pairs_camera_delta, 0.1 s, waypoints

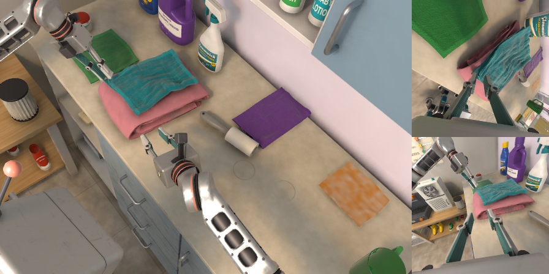R -140 1 1020, -49 -46 75, 86 -39 32, 39. L -326 -204 1201, 44 53 72, 88 -8 -48, 21. Camera 1050, 8 -52 -85

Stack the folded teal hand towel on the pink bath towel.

R: position x=+0 y=+0 z=+0 rotation rx=-0.2 ry=+0.0 rz=-0.1 | L: position x=+2 y=+4 z=+7 rotation rx=-1.3 ry=+0.6 rz=-5.2
